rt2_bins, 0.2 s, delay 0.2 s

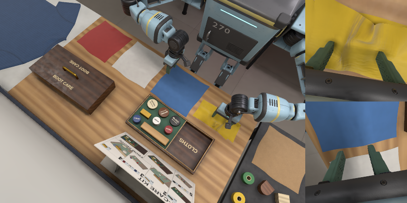R 360 -163 126, 1 0 -100, 100 -6 1, 45. L 404 206 14, 0 1 -100, -2 -100 -1, 82. Base. Camera 926 45 969, -37 -19 -91, -56 82 6

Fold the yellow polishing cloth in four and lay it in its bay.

0 128 128 128 128 128 128 151 128 130 128 128 129 128 39 128 128 128
